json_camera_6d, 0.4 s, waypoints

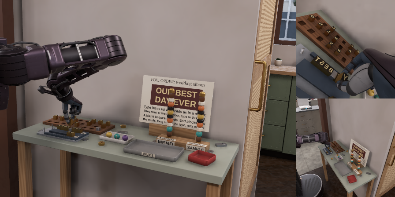R -313 86 1381, -4 97 22, 40 -18 90, 5, tips 13 27 104, 13 52 105, 6 37 54, -8 34 48, -18 34 44. Base. Camera 462, 5 -98 -21
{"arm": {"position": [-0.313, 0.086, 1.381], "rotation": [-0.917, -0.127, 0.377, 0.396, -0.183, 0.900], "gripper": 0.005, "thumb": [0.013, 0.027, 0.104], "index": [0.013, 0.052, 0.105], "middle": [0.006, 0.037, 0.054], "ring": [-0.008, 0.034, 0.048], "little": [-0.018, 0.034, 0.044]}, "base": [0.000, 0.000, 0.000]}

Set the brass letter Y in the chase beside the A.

{"arm": {"position": [-0.326, 0.116, 1.356], "rotation": [-0.917, -0.125, 0.378, 0.396, -0.176, 0.901], "gripper": 0.000, "thumb": [0.015, 0.042, 0.099], "index": [0.016, 0.037, 0.100], "middle": [0.006, 0.037, 0.053], "ring": [-0.008, 0.035, 0.047], "little": [-0.018, 0.035, 0.043]}, "base": [0.000, 0.000, 0.000]}
